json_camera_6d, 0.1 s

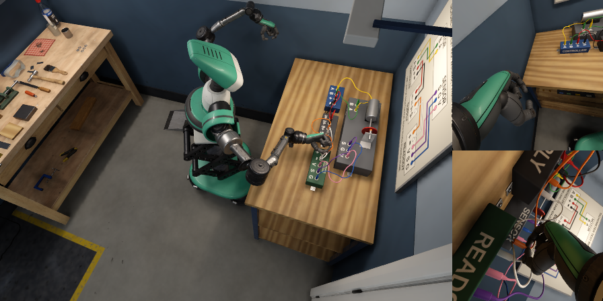R 526 5 1373, 62 71 -33, 78 -58 22, 0, tips 16 38 107, 19 53 108, 6 45 63, -10 43 56, -22 42 51. L 266 -672 1647, 14 75 64, -98 20 -2, 9, tips 18 -30 106, 18 -64 107, 7 -43 74, -10 -40 66, -21 -39 59. Base. Camera 1347, -11 -49 -86
{"right": {"position": [0.526, 0.005, 1.373], "rotation": [0.035, 0.394, 0.919, 0.783, -0.582, 0.219], "gripper": 0.000, "thumb": [0.016, 0.038, 0.107], "index": [0.019, 0.053, 0.108], "middle": [0.006, 0.045, 0.063], "ring": [-0.010, 0.043, 0.056], "little": [-0.022, 0.042, 0.051]}, "left": {"position": [0.266, -0.672, 1.647], "rotation": [0.145, 0.627, -0.765, -0.979, 0.202, -0.020], "gripper": 0.009, "thumb": [0.018, -0.030, 0.106], "index": [0.018, -0.064, 0.107], "middle": [0.007, -0.043, 0.074], "ring": [-0.010, -0.040, 0.066], "little": [-0.021, -0.039, 0.059]}, "base": [0.000, 0.000, 0.000]}

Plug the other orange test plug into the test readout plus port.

{"right": {"position": [0.525, -0.002, 1.376], "rotation": [0.036, 0.394, 0.919, 0.783, -0.582, 0.219], "gripper": 0.000, "thumb": [0.018, 0.044, 0.104], "index": [0.020, 0.048, 0.106], "middle": [0.006, 0.045, 0.063], "ring": [-0.011, 0.043, 0.056], "little": [-0.022, 0.042, 0.051]}, "left": {"position": [0.266, -0.672, 1.647], "rotation": [0.145, 0.627, -0.765, -0.979, 0.202, -0.020], "gripper": 0.009, "thumb": [0.018, -0.030, 0.106], "index": [0.018, -0.064, 0.107], "middle": [0.006, -0.043, 0.074], "ring": [-0.010, -0.040, 0.067], "little": [-0.021, -0.039, 0.059]}, "base": [0.000, 0.000, 0.000]}
